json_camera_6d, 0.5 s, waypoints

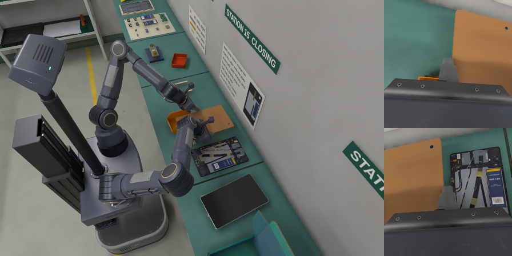R 99 33 1218, 55 21 81, 36 81 -46, 0. L 30 -104 1322, 62 34 70, 38 65 -65, 0. Base. Camera 1897, -1 -61 -80
{"right": {"position": [0.099, 0.033, 1.218], "rotation": [0.751, -0.545, -0.372, 0.362, 0.812, -0.459], "gripper": 0.000}, "left": {"position": [0.030, -0.104, 1.322], "rotation": [0.686, -0.675, -0.273, 0.382, 0.653, -0.654], "gripper": 0.000}, "base": [0.000, 0.000, 0.000]}

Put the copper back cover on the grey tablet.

{"right": {"position": [0.140, 0.103, 1.163], "rotation": [0.756, -0.529, -0.387, 0.346, 0.824, -0.449], "gripper": 0.000}, "left": {"position": [0.079, -0.027, 1.262], "rotation": [0.694, -0.663, -0.282, 0.349, 0.652, -0.673], "gripper": 0.000}, "base": [0.000, 0.000, 0.000]}
